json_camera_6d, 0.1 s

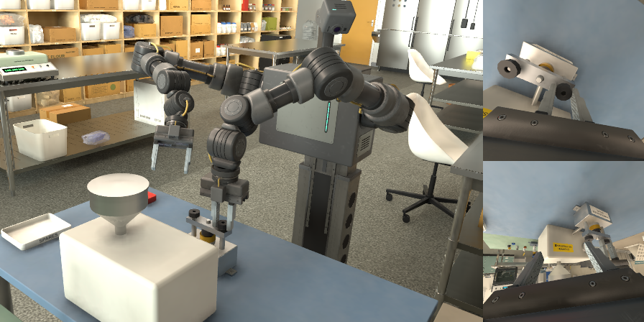R -202 17 1294, -6 89 -45, 99 11 9, 80. L -47 156 1142, -6 94 34, 91 19 -36, 29. Base. Camera 1516, 5 -94 -34
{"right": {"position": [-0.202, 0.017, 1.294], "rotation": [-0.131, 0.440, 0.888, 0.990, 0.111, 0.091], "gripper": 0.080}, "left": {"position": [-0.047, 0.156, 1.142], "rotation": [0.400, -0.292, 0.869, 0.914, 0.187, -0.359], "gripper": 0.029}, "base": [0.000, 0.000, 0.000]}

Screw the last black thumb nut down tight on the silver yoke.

{"right": {"position": [-0.202, 0.017, 1.294], "rotation": [-0.131, 0.441, 0.888, 0.990, 0.111, 0.091], "gripper": 0.080}, "left": {"position": [-0.047, 0.155, 1.142], "rotation": [0.399, -0.292, 0.869, 0.915, 0.187, -0.357], "gripper": 0.039}, "base": [0.000, 0.000, 0.000]}
